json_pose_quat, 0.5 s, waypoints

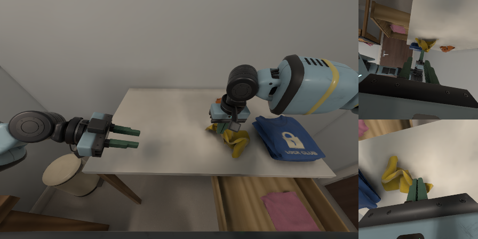R 494 -160 933, 7 0 -100, -2 100 0, 2. L 409 133 996, 12 -90 -42, 99 11 6, 31. Base. Head 0 46. Camera 201 0 1294, 70 0 -72, 0 -100 0
{"right": {"position": [0.494, -0.160, 0.933], "rotation": [0.036, -0.008, 0.999, -0.001], "gripper": 0.002}, "left": {"position": [0.409, 0.133, 0.996], "rotation": [0.416, 0.574, 0.617, -0.341], "gripper": 0.031}, "base": [0.000, 0.000, 0.000], "head": [0.000, 0.801]}

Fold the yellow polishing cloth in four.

{"right": {"position": [0.490, -0.134, 0.994], "rotation": [0.059, -0.146, 0.988, -0.011], "gripper": 0.004}, "left": {"position": [0.409, 0.137, 0.997], "rotation": [0.438, 0.544, 0.615, -0.365]}, "head": [-0.001, 0.801]}
